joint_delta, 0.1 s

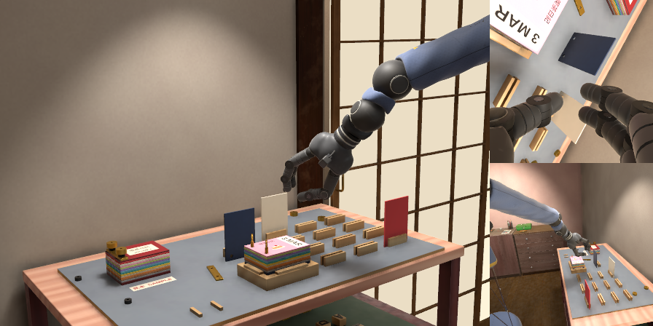R joints 43 123 -61 131 -32 -18 118, 498 -756 197, 63 -27 -73, 73 -13 67, 19, tips 0 -21 177, 15 20 178, -15 20 178. Torso joints 617. Base. Camera 377 673 552, 17 -97 -20, -99 -17 -2

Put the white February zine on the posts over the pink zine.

R422452631453339517604500t500500500i500500499m500500500 B500500500
